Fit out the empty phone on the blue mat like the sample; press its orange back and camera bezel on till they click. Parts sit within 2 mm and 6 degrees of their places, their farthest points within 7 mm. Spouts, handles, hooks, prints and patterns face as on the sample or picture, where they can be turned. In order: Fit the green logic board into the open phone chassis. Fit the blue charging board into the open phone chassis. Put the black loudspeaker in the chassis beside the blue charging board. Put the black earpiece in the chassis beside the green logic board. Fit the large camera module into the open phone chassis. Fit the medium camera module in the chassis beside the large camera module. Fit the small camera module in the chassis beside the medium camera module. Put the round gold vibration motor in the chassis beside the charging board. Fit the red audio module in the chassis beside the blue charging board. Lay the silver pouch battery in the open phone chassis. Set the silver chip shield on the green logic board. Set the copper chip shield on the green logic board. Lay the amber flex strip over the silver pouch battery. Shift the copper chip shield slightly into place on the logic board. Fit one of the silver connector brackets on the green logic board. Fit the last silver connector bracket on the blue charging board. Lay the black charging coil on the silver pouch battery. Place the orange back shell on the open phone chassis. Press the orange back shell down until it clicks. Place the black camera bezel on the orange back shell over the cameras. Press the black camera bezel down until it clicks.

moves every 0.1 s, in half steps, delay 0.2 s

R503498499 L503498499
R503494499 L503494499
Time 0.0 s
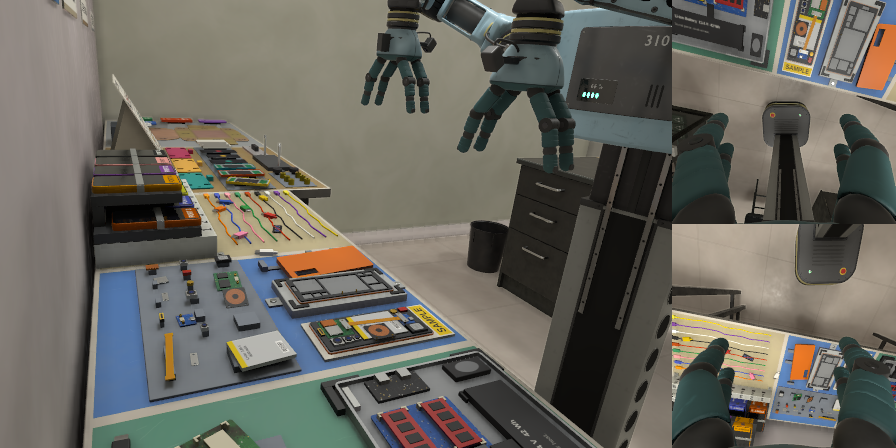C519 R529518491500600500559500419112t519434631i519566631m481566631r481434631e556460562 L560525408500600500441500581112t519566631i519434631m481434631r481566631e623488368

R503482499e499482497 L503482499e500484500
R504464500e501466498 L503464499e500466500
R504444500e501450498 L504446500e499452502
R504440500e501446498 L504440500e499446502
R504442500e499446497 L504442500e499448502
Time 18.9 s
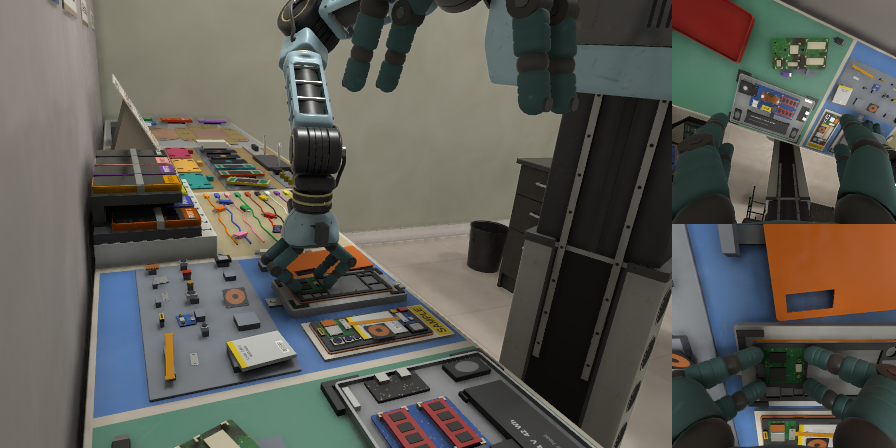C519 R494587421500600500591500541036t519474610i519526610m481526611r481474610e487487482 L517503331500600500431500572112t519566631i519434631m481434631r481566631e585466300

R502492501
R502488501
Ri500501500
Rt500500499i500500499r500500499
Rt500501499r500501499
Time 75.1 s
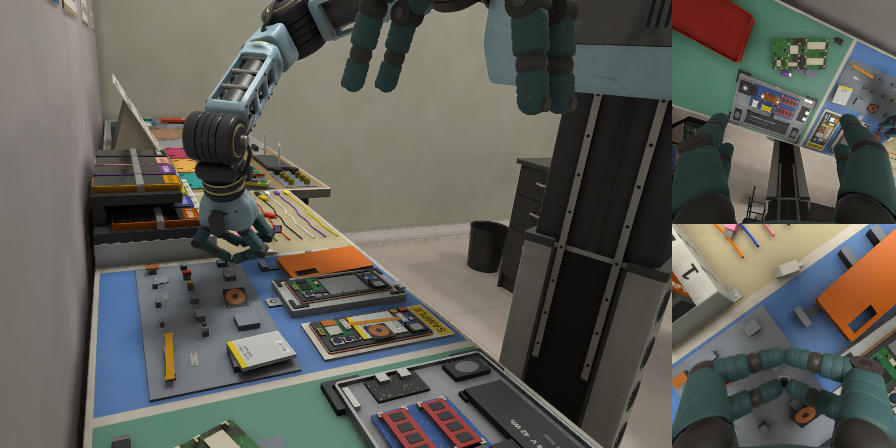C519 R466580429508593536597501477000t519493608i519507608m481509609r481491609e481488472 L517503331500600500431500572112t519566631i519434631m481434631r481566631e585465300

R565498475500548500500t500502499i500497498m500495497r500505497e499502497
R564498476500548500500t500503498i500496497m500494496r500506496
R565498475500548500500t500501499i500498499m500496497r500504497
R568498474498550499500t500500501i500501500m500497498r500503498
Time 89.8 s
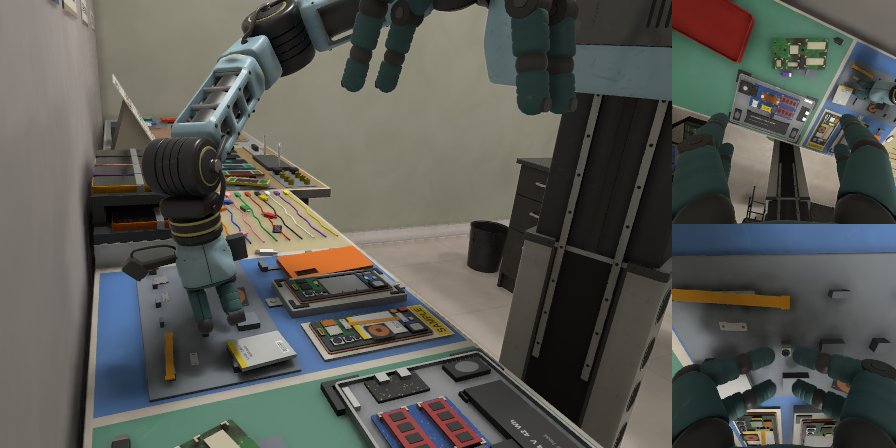C519 R466587388516598507460500592013t519486609i519514609m481514609r481486609e477495447 L517503331500600500431500572112t519566631i519434631m481434631r481566631e585465300

Rt500505500i500495500m500495500r500505500
Rt500505500i500495500m500495500r500505500
Rt500505500i500495500m500495500r500505500
Rt500500499i500499499m500499499r500501499
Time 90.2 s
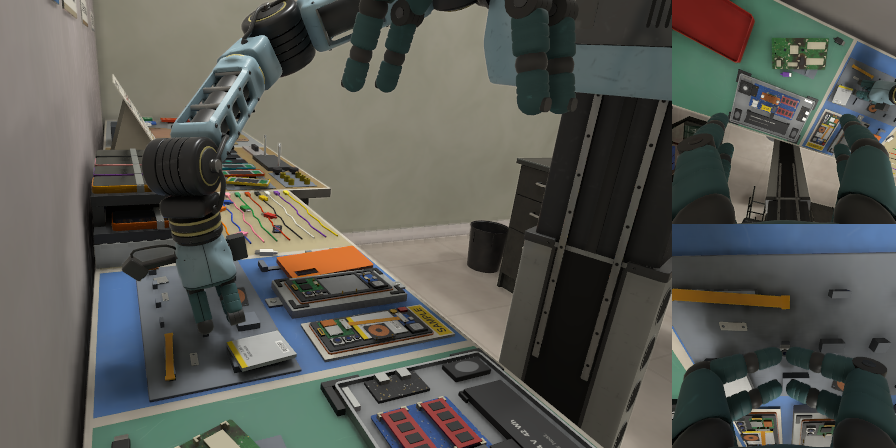C519 R466587388516598507460500592000t519492609i519508609m481508609r481492609e477495447 L517503331500600500431500572112t519566631i519434631m481434631r481566631e585465300

Rt500502497i500496496m500498497r500502497
R503496502t500503496i500494495m500496496r500504496
R503486502
R509474505
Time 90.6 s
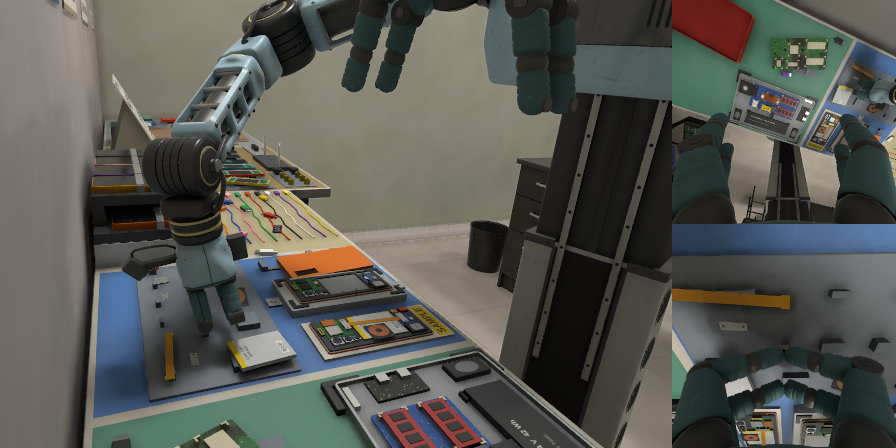C519 R466587388516598507460500592000t519492609i519508609m481506608r481494608e477495447 L517503331500600500431500572112t519566631i519434631m481434631r481566631e585465300

R517462510t500504498
R536460522
R554466535
R574478551500498500500
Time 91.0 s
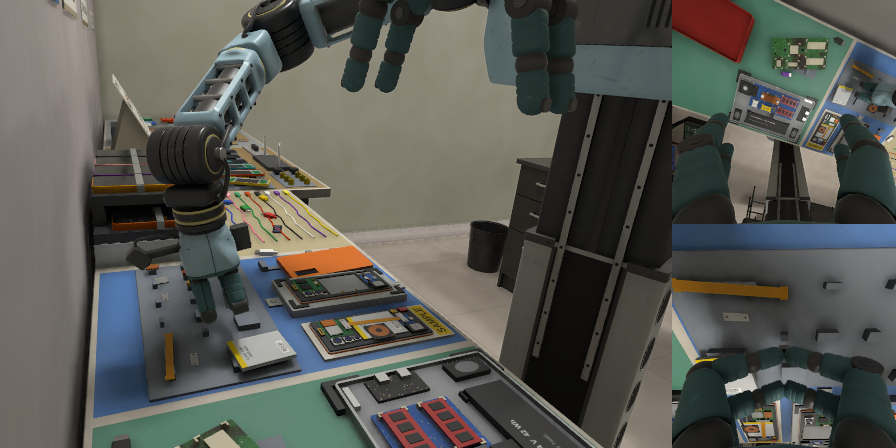C519 R469582389516598507460500592000t519492609i519508609m481506608r481494608e477492451 L517503331500600500431500572112t519566631i519434631m481434631r481566631e585465300

R591488563
R604496572500496500500
R611498576
R611500576
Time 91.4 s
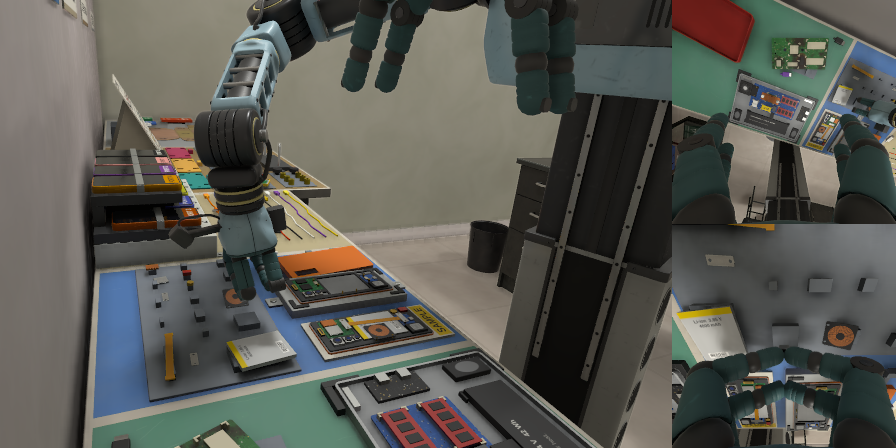C519 R480580397515599507460500591000t519492609i519508609m481506608r481494608e477489459 L517503331500600500431500572112t519566631i519434631m481434631r481566631e585465300

R607500574501498498500
R596506566
R580514554501498498500
R557522537501498498500
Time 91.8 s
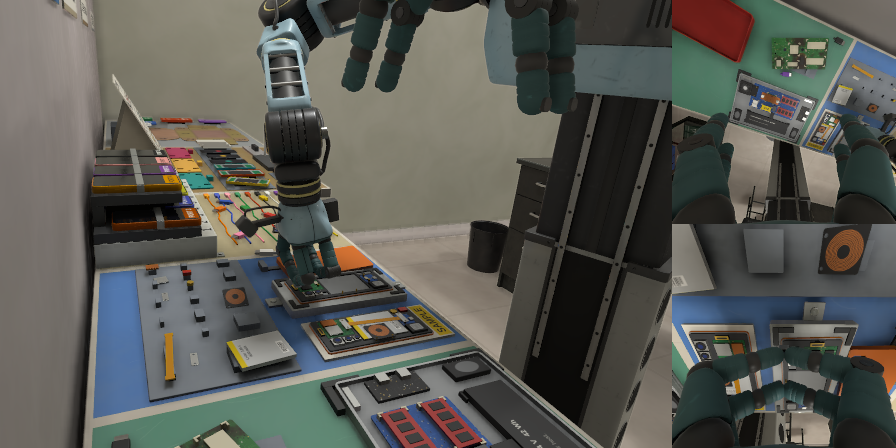C519 R497580410515599507458500591000t519492609i519508609m481506608r481494608e480487470 L517503331500600500431500572112t519566631i519434631m481434631r481566631e585465300

R534524521
R516520509e498506492
R505512503
hold
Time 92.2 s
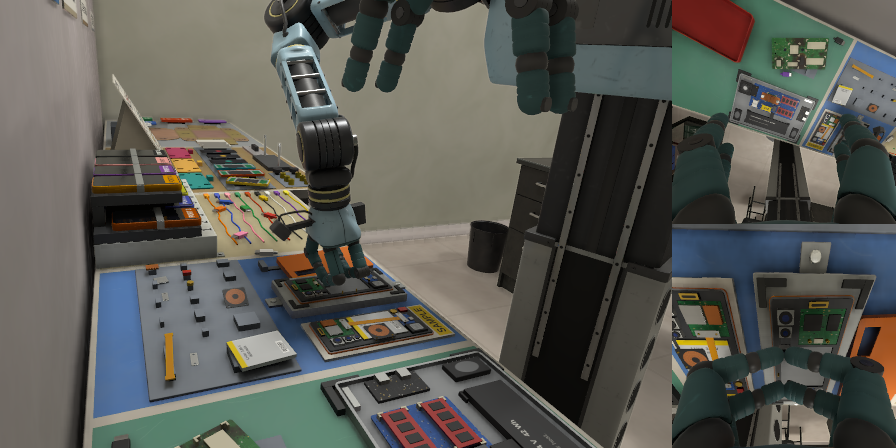C519 R506584416515599508457500590000t519492609i519508609m481506608r481494608e482487474 L517503331500600500431500572112t519566631i519434631m481434631r481566631e585465300

hold
hold
hold
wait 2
R502500501
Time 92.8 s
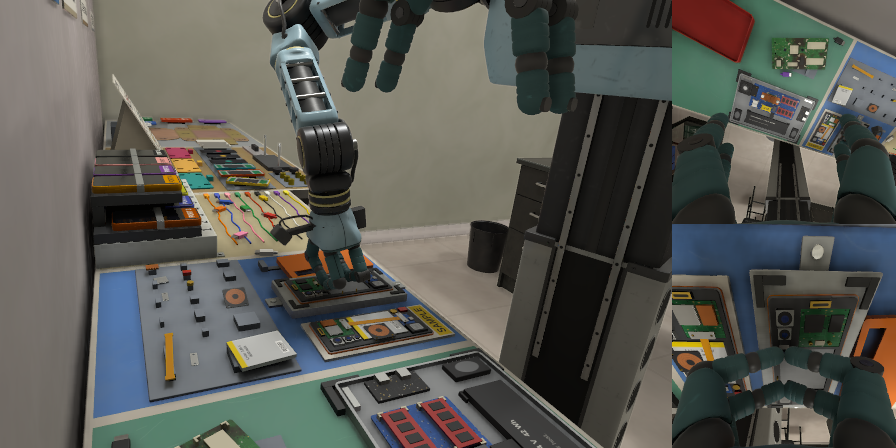C519 R506584416516598508457500590000t519492609i519508609m481506608r481494608e482487473 L517503331500600500431500572112t519566631i519434631m481434631r481566631e585465300

R500502500
R500504500
R500506500
R500506500
R502506501
R502506501
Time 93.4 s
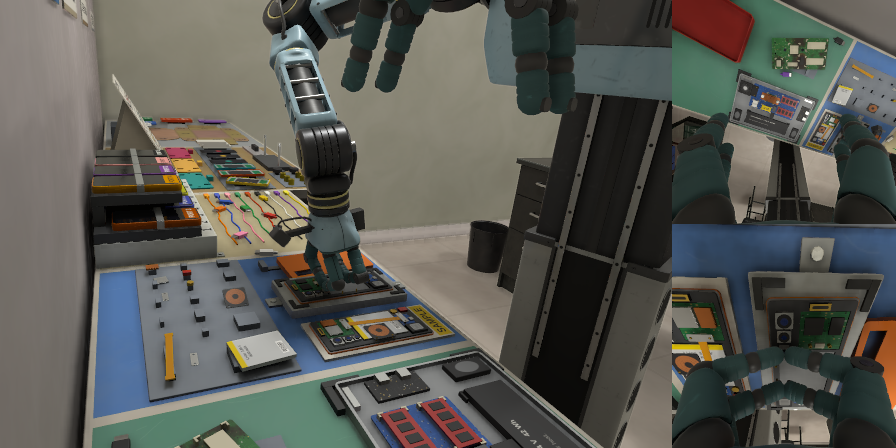C519 R505585416516598508457500590000t519492609i519508609m481506608r481494608e482487473 L517503331500600500431500572112t519566631i519434631m481434631r481566631e585465300

R503504499
R502502497
hold
R503500499
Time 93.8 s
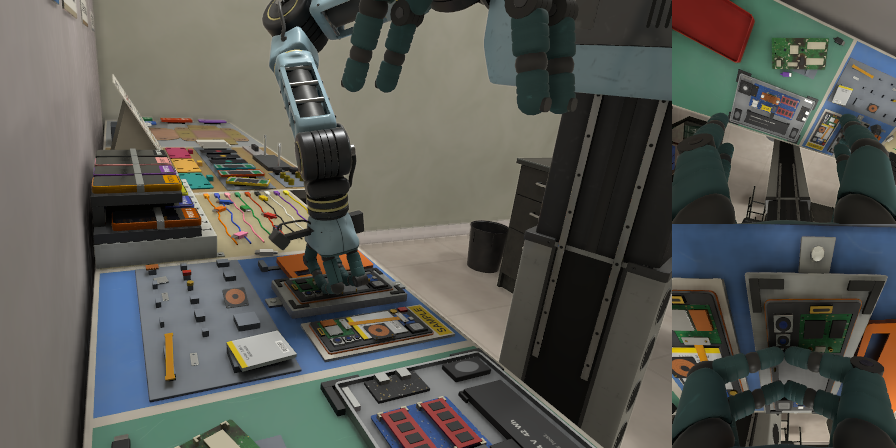C519 R505586416516598508457500590000t519492609i519508609m481506608r481494608e482488473 L517503331500600500431500572112t519566631i519434631m481434631r481566631e585465300

R504500505
R504500505
R503500502
hold
R501500498
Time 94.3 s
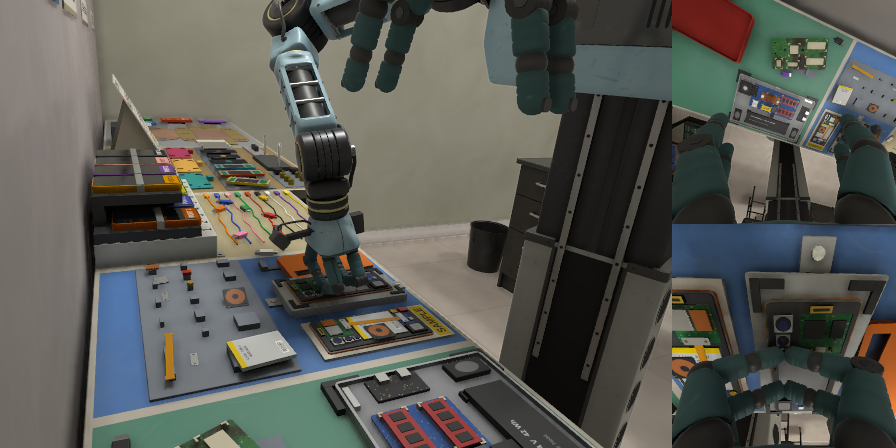C519 R505586417516598508457500590000t519492609i519508609m481506608r481494608e482488473 L517503331500600500431500572112t519566631i519434631m481434631r481566631e585465300

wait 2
Rt500502499i500497498m500498499r500502499
Rt500501500i500500499m500499500r500499500
Rt500498500i500502500m500502500r500498500
Rt500496500i500504500m500504500r500497500
hold
Ri500502500r500498500
Rm500502501r500498501
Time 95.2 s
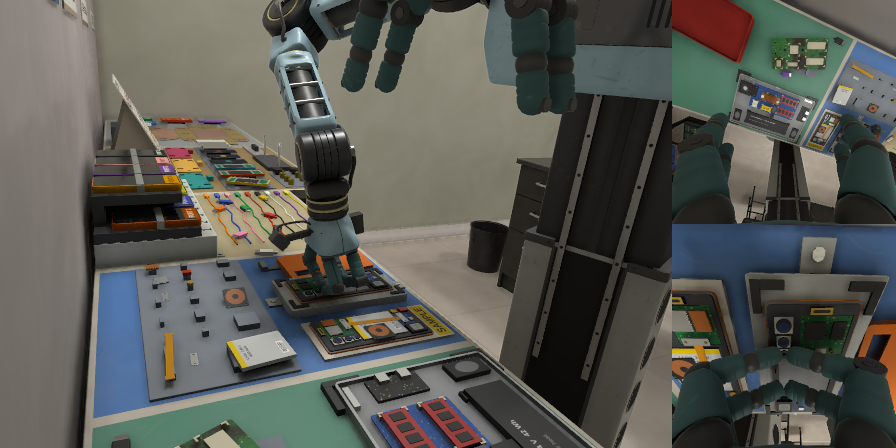C519 R505586416516598508457500590005t519490609i519511609m481509608r481491608e482488473 L517503331500600500431500572112t519566631i519434631m481434631r481566631e585466300

hold
R503494499
R503486499
R496474500
R483466502
R459466504
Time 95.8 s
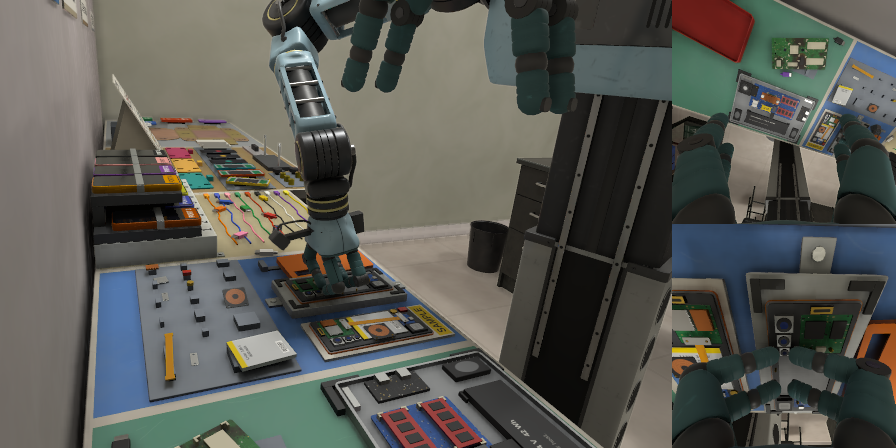C519 R505585416516598507457500590007t519488609i519512609m481511609r481489609e482487473 L517503331500600500431500572112t519566631i519434631m481434631r481566631e585465300

R433472506r500499500
R407482507500502500500
R385490509
R373496509
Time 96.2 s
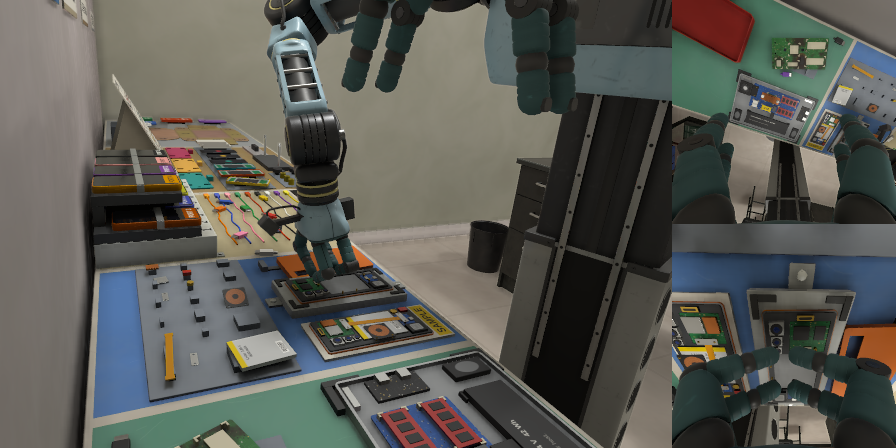C519 R498580417516598507457500590007t519488609i519512609m481511609r481489609e482483476 L517503331500600500431500572112t519566631i519434631m481434631r481566631e585466300

R366498509500502500500
R368498510
R371498510499502502500
R384504510
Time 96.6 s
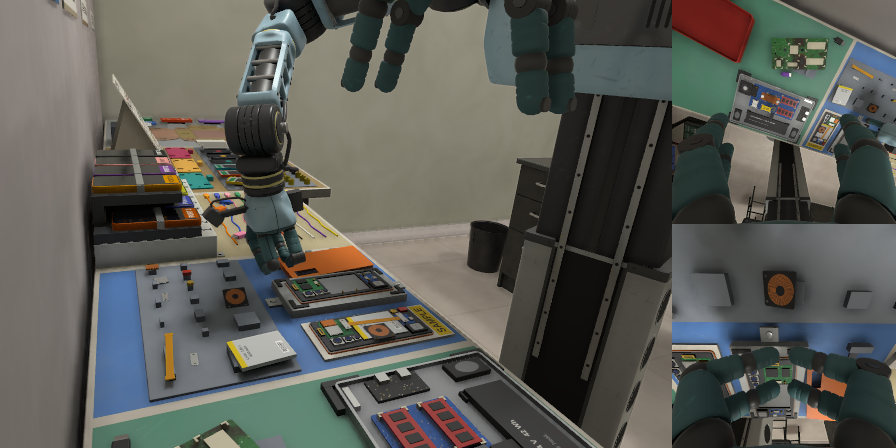C519 R476580418517598507458500591007t519488609i519512609m481511609r481488609e481482475 L516503331500600500431500572112t519566631i519434631m481434631r481566631e585465300

R402510507
R430516506501502503500
R460520502
R484518500
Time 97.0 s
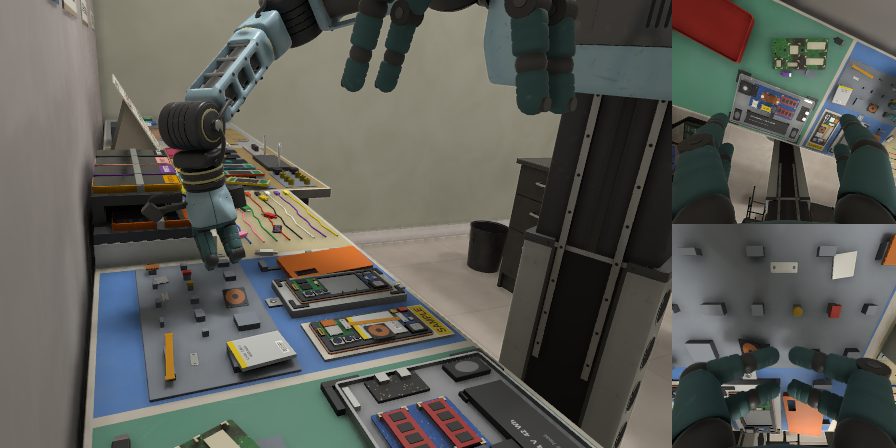C519 R459580419517598507459501591007t519488609i519512609m481511609r481488609e480483472 L516503331500600500431500572112t519566631i519434631m481434631r481566631e585465300

hold
hold
hold
hold
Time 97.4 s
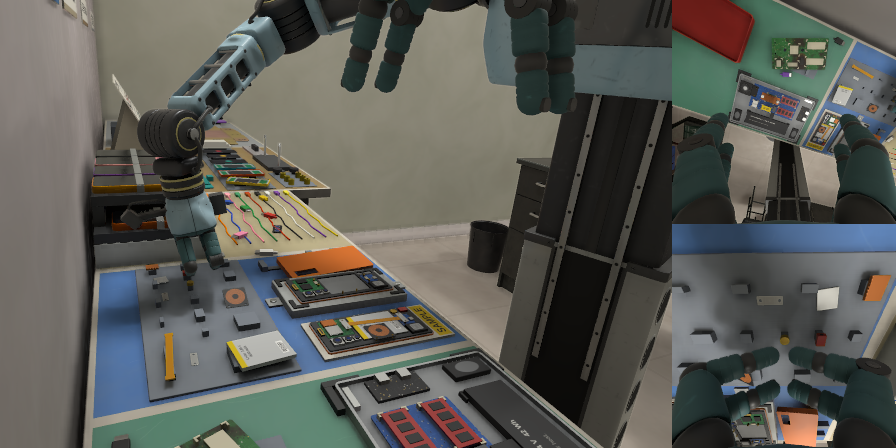C519 R453584419516598507460500592007t519488609i519512609m481511609r481488609e479485468 L517503331500600500431500572112t519566631i519434631m481434631r481566631e585465300

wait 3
R502504501
R502510501
R502516501
R503516499
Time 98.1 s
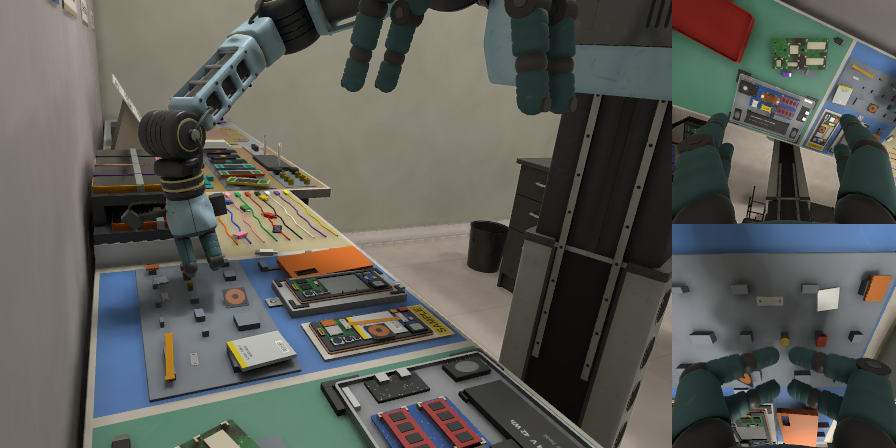C519 R453584419516598507460500592007t519488609i519512609m481511609r481488609e479486468 L517503331500600500431500572112t519566631i519434631m481434631r481566631e585465300

R503514499
R503510499
R503506499
hold
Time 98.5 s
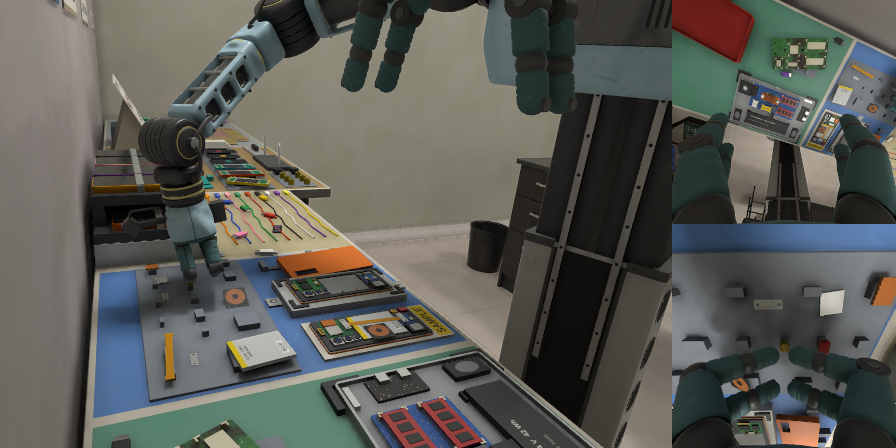C519 R453587419516598507460500592007t519488609i519512609m481511609r481488609e479487467 L517503331500600500431500572112t519566631i519434631m481434631r481566631e585465300

hold
hold
Rt500505500i500495500m500495500r500505500
hold
Rt500505500i500495500m500495500r500505500
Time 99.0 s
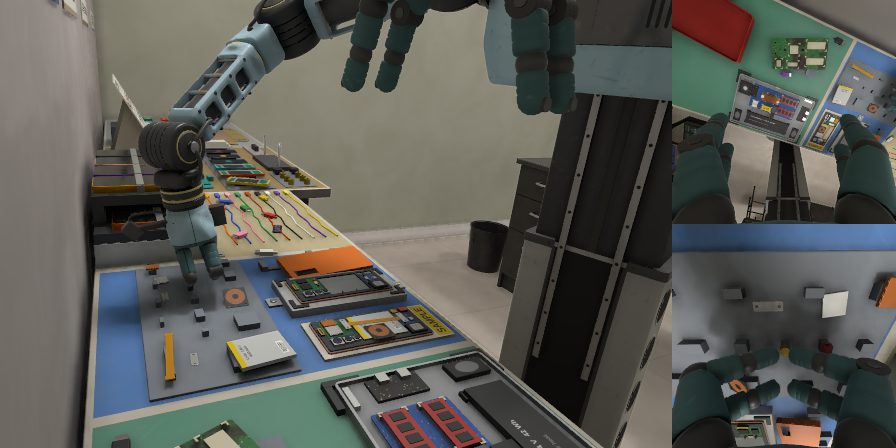C519 R453588419516598507460500592007t519489609i519512609m481511609r481488609e479488466 L517503331500600500431500572112t519566631i519434631m481434631r481566631e585465300

Rm500498500
Rt500502498i500497497m500498498r500501498
Rt500503496i500494495m500496496r500503496
Rt500504496r500504496
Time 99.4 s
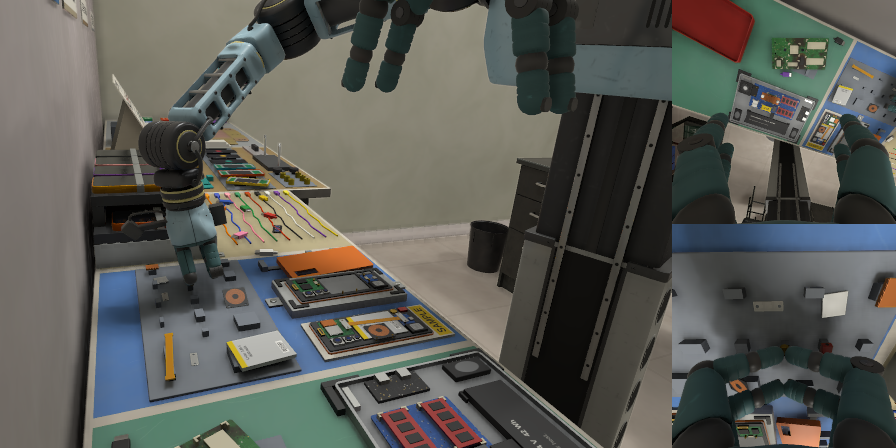C519 R453587419516598507460500592000t519492610i519509610m481507609r481493609e479487467 L517503331500600500431500572112t519566631i519434631m481434631r481566631e585465300

Ri500493495m500495497r500505497
Rr500504498
R502490501
R504480500
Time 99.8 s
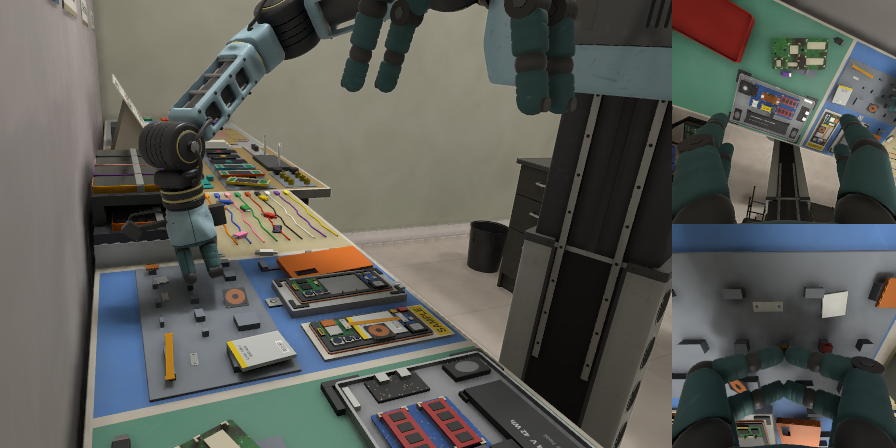C519 R453588419516598507460500592000t519492609i519509610m481505608r481494608e479487467 L517503331500600500431500572112t519566631i519434631m481434631r481566631e585465300

R512466502500502500500
R525460505500504500500
R545462509500510500500
R568470513500514500500
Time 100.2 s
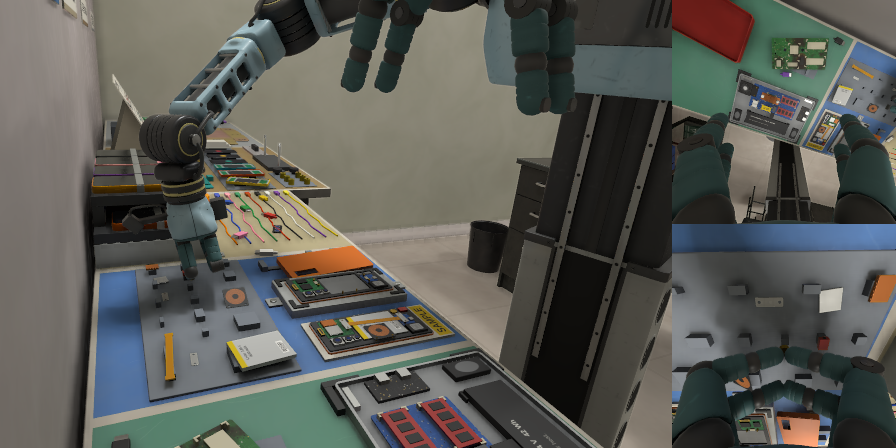C519 R454583419516599507461500592000t519492609i519509610m481505608r481493608e479485469 L516503331500600500431500572112t519566631i519434631m481434631r481566631e585465300

R594482521500518500500
R612490524501522498500
R625496527501526498500
R632498526499528497500
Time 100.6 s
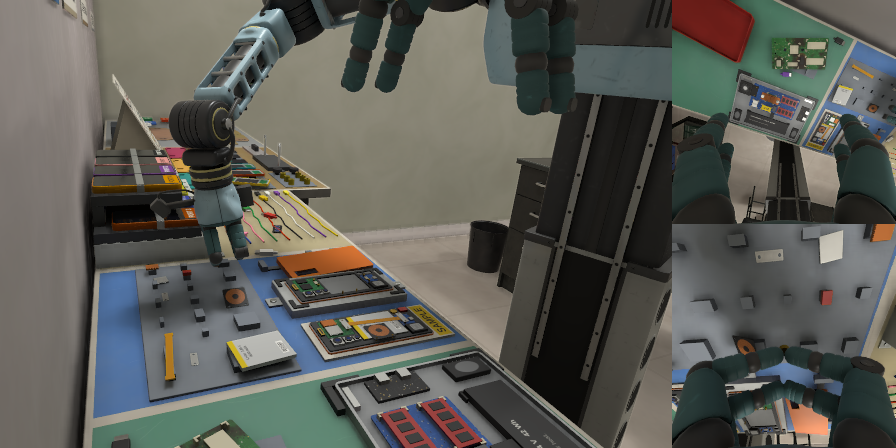C519 R465580422516599506468500595000t519492609i519509610m481505608r481493608e481482475 L517503331500600500431500572112t519566631i519434631m481434631r481566631e585466300

R634500527498530499500
R636500528499530497500
R636498528501530498500
R636498528501528498500
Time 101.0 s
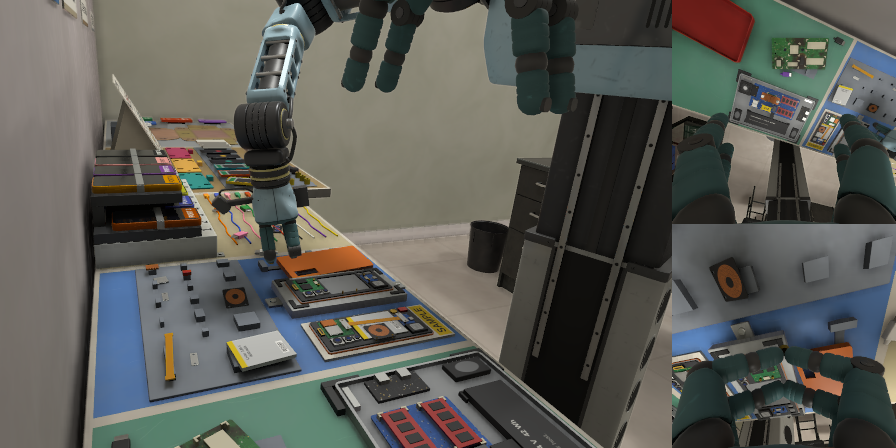C519 R489580427516599502485500599000t519492609i519509610m481505608r481493608e486476485 L517503331500600500431500572112t519566631i519434631m481434631r481566631e585466300

R629500527500526500500
R621504525498524499500
R603512521499520497500
R581518516501516498500
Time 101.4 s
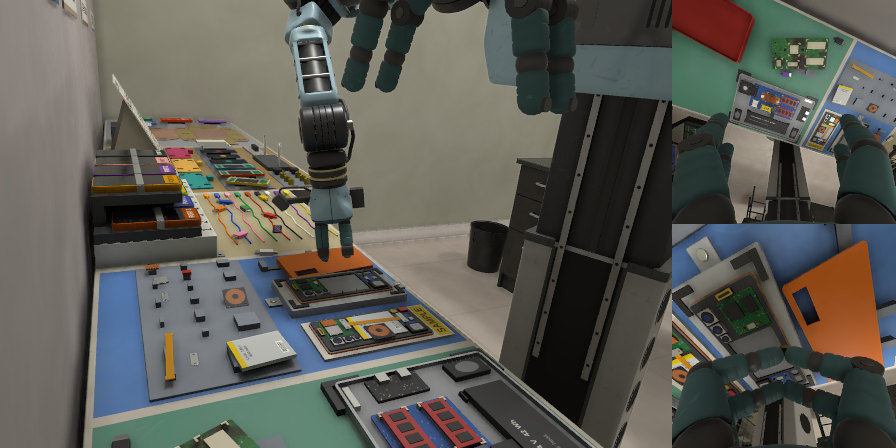C519 R508580432516599500499500600000t519492609i519509610m481505608r481493608e488475487 L517503331500600500431500572112t519566631i519434631m481434631r481566631e585466300

R550524510
R525524505
R510518503500502500500
hold
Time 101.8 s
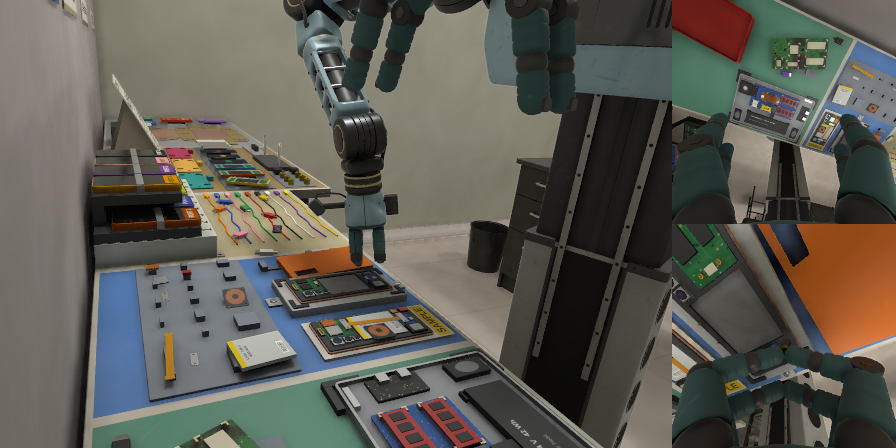C519 R520583434517599499508500600000t519492609i519509610m481505608r481493608e489478487 L517503331500600500431500572112t519566631i519434631m481434631r481566631e585466300

R503502499
hold
hold
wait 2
R502500501
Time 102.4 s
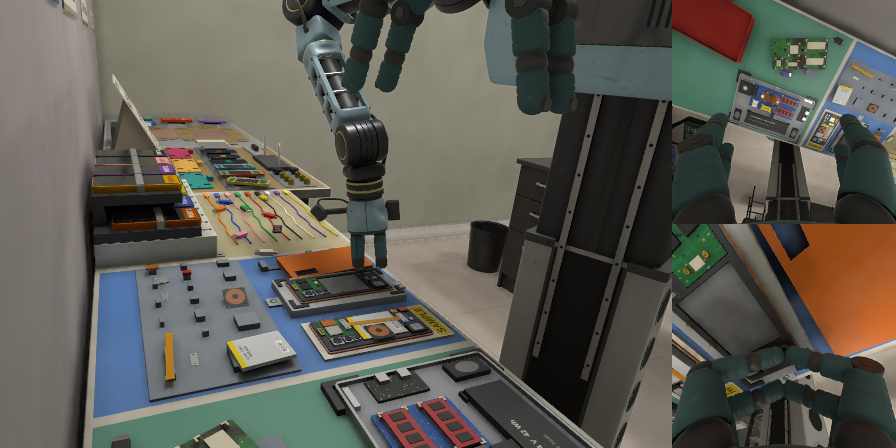C519 R520585434517599499508500600000t519492609i519509610m481505608r481493608e489479487 L517503331500600500431500572112t519566631i519434631m481434631r481566631e585466300

R500504500
R502506501
R503506499
R502506501
R502506501500500500500
R501504498
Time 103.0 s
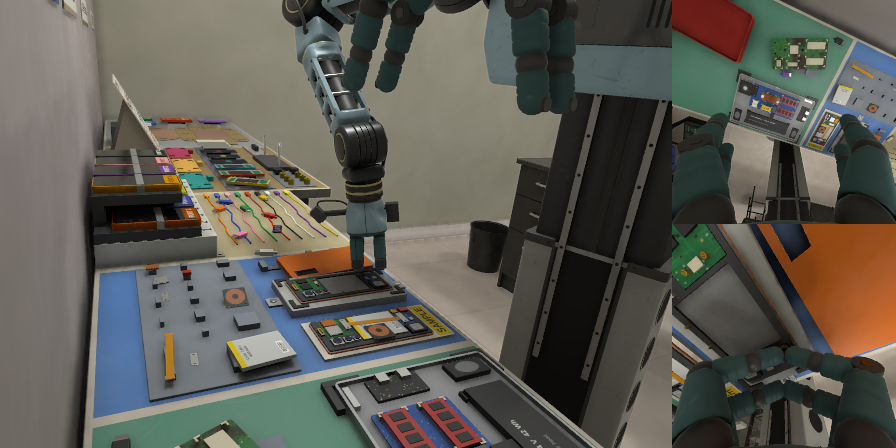C519 R520586434517598499508500600000t519492609i519509610m481505608r481493608e489480486 L517503331500600500431500572112t519566631i519434631m481434631r481566631e585466300

R502502497
R503500499
R504500505
R504500505
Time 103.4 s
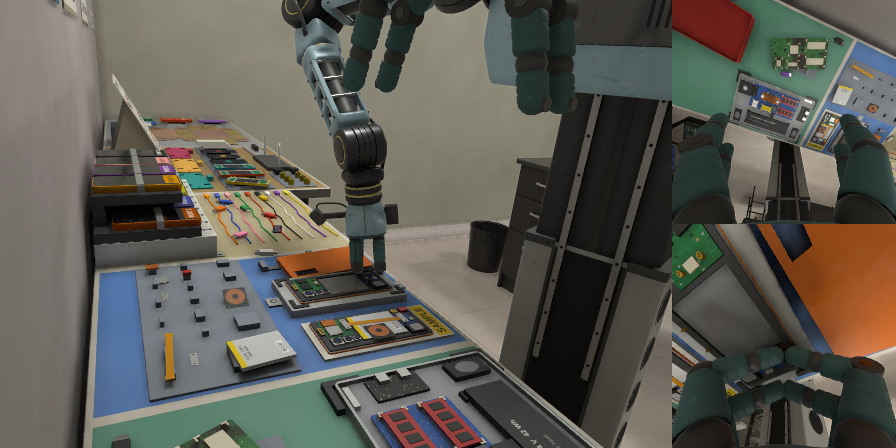C519 R520587434517598499508500600000t519492609i519509610m481505608r481493608e488480486 L517503331500600500431500572112t519566631i519434631m481434631r481566631e585466300

R502500501
hold
hold
hold
hold
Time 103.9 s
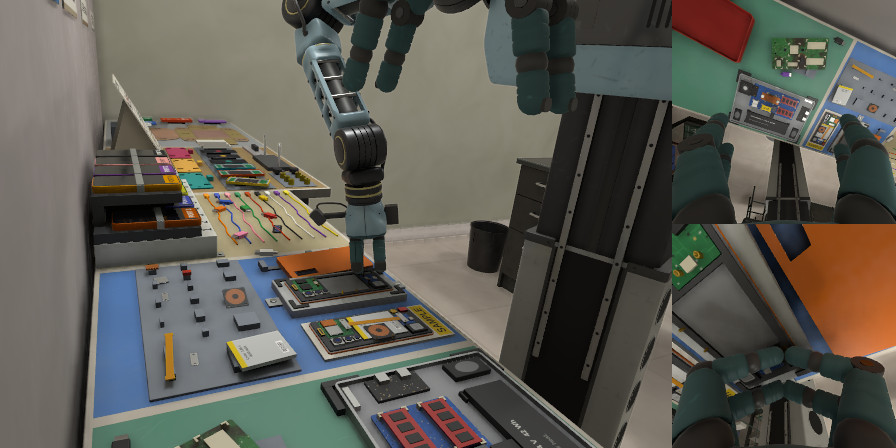C519 R520587435517598499508500600000t519492609i519509610m481505608r481493608e488480486 L517503331500600500431500572112t519566631i519434631m481434631r481566631e585466300

hold
hold
R503500499
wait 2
Rt500502499i500496497m500498499r500502499
Rt500501500i500500501m500501500r500500499
Rt500498500i500502500m500502500r500498500
Rt500496500i500504500m500504500r500496500
Rr500497500
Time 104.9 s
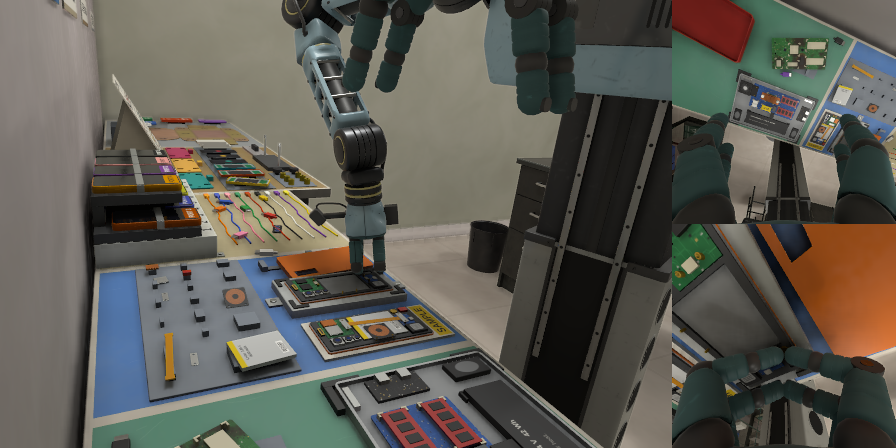C519 R520587435517598499508500600000t519492609i519509610m481506609r481493608e488480486 L517503331500600500431500572112t519566631i519434631m481434631r481566631e585466300

hold
Ri500502500
Ri500501500
R503496499i500499500
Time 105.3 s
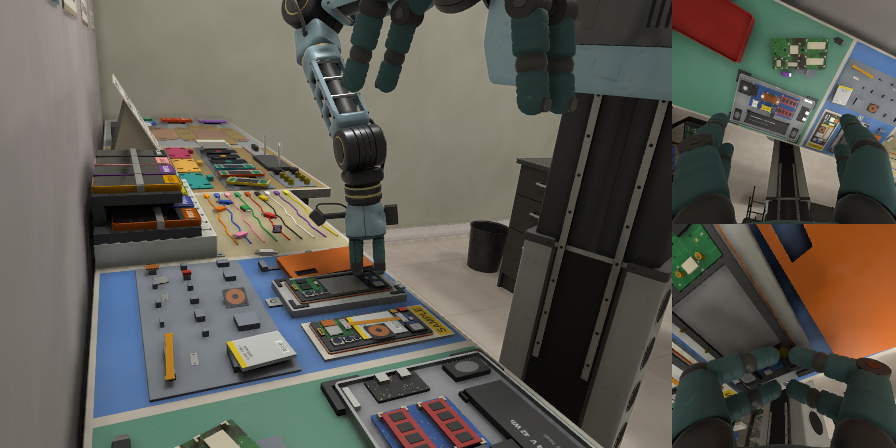C519 R520587434517598499508500600008t519488609i519513609m481510609r481490608e488480486 L517503331500600500431500572112t519566631i519434631m481434631r481566631e585466300

R503488499i500499500
R496476500500498500500m500501500
R485466498500496500500r500499500
R464464498500492500500m500502500r500499501
R441470494500488500500
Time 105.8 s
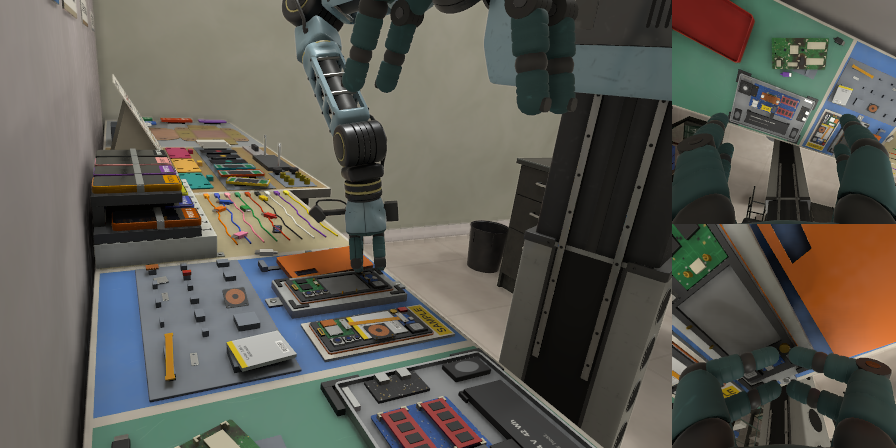C519 R519584434517598499507500600008t519488609i519512609m481510609r481489608e489478487 L517503331500600500431500572112t519566631i519434631m481434631r481566631e585466300

R416482494500482500500
R394490493500478500500
R380496489500476500500
R372498490500474500500
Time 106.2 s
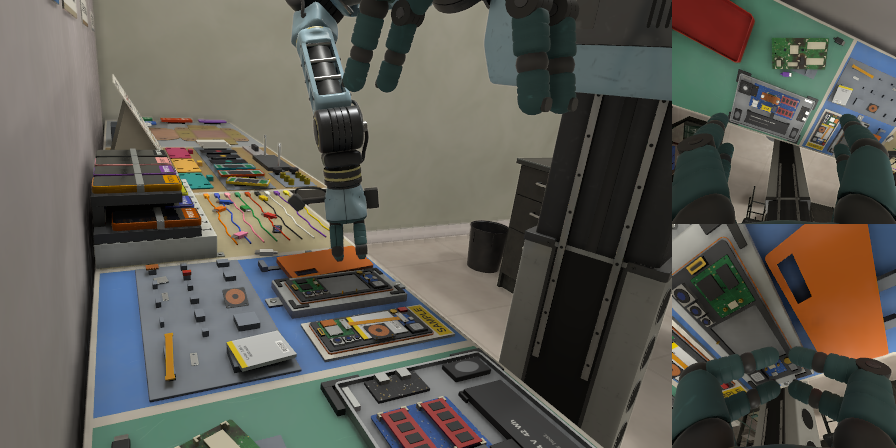C519 R507580433518598500498500600008t519488609i519512609m481512609r481489609e489474488 L517503331500600500431500572112t519566631i519434631m481434631r481566631e585466300

R371498489499470502500
R371498489499470502500
R371498489499470502500e477516468
R371498489499470502500
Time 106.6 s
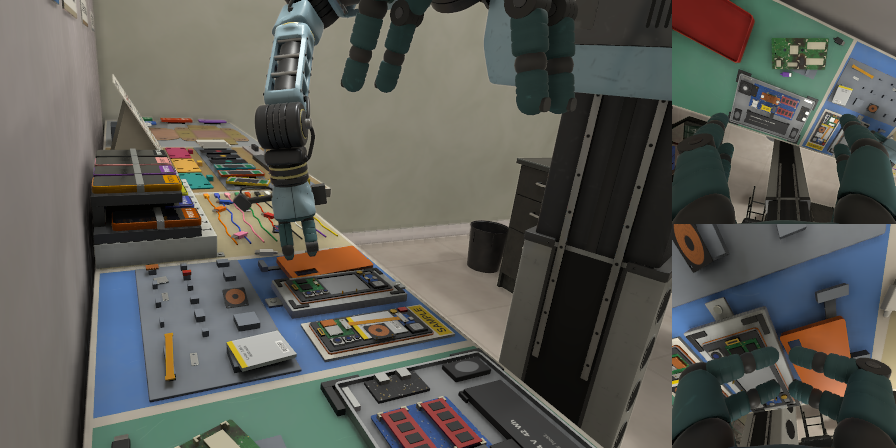C519 R485580431518598503483500598008t519488609i519512609m481512609r481489609e487475486 L516503331500600500431500572112t519566631i519434631m481434631r481566631e585466300

R372498490501472503500
R377498490501474503500
R389502493501478503500
R405508493501482503500
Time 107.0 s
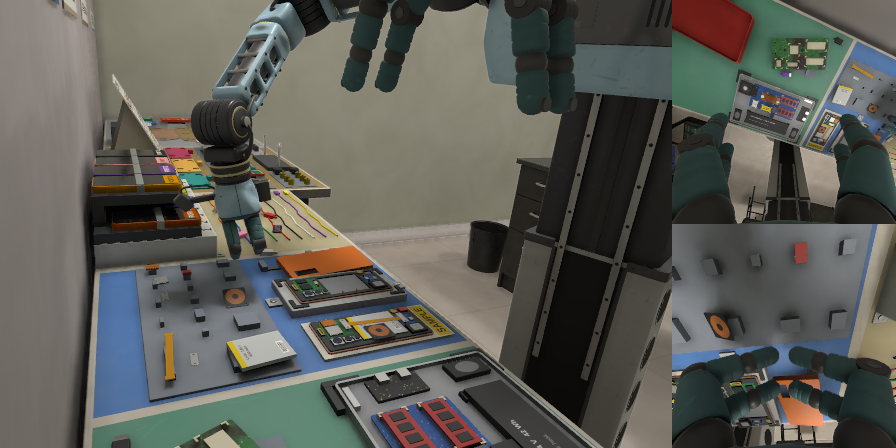C519 R463580429517598506467500594008t519488609i519512609m481512609r481489609e483478479 L516503331500600500431500572112t519566631i519434631m481434631r481566631e585465300

R434516495501486503500
R463520497
R487518499
hold
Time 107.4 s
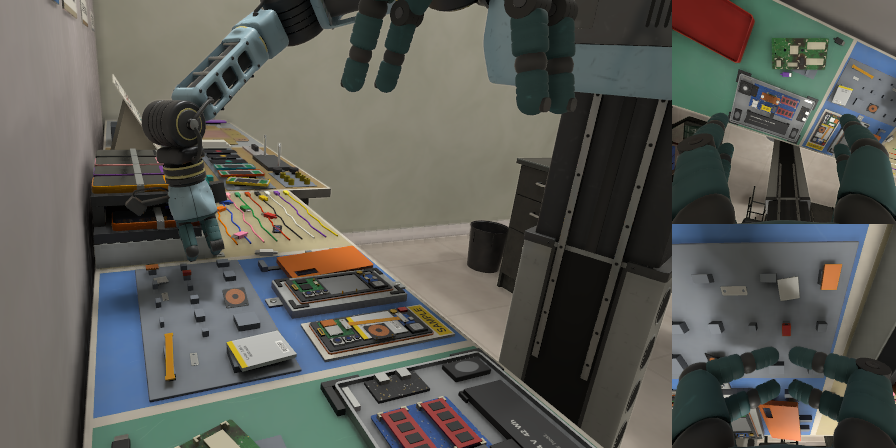C519 R450582428517598507459500591008t519488609i519512609m481512609r481489609e480483473 L516503331500600500431500572112t519566631i519434631m481434631r481566631e585465300

hold
hold
hold
hold
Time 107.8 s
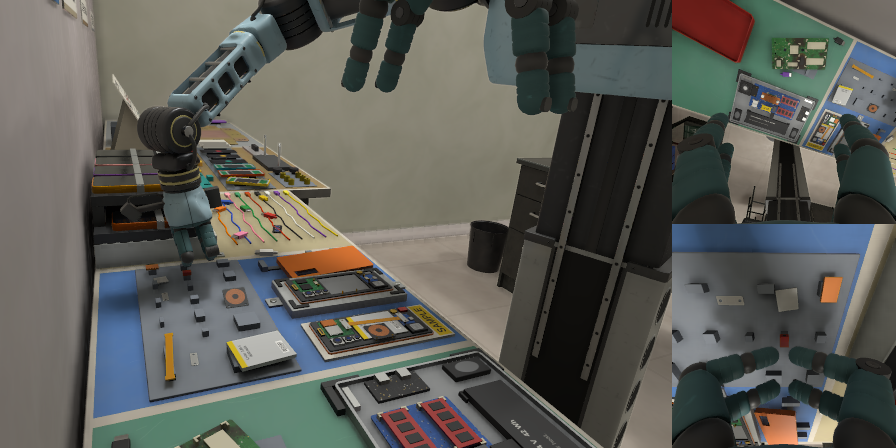C519 R449584428516598507458500591008t519488609i519512609m481512609r481489609e480483472 L517503331500600500431500572112t519566631i519434631m481434631r481566631e585465300

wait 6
R503502499
R501508498
R501514498
R503516499500502500500
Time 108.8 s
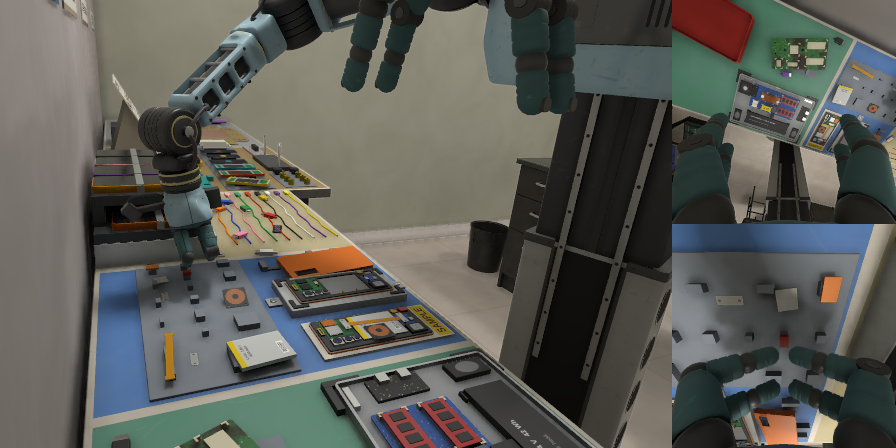C519 R449584428516598507458500591008t519488609i519512609m481512609r481489609e480484471 L517503331500600500431500572112t519566631i519434631m481434631r481566631e585465300

R504514498
R503510499
R503504499
hold
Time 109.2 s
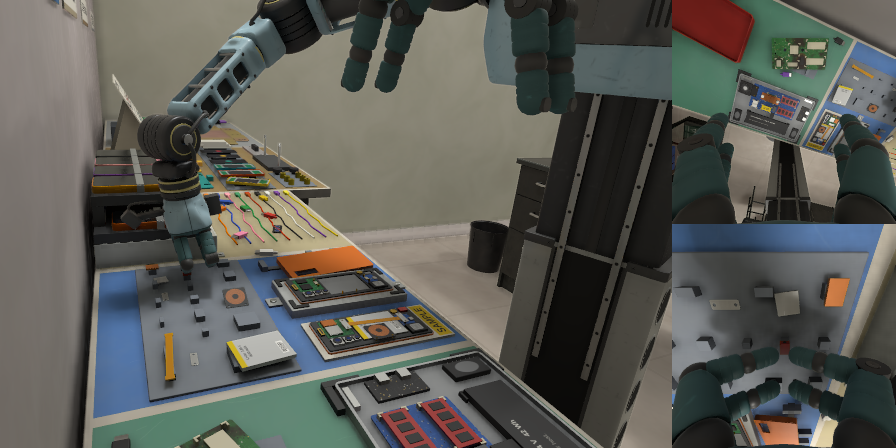C519 R449587428516598507459500591008t519488609i519512609m481512609r481489609e480485470 L517503331500600500431500572112t519566631i519434631m481434631r481566631e585465300

hold
Rt500505500i500495500m500495500r500505500
hold
Rt500505500i500495500r500505500
Rt500504500i500495500m500495500r500504500
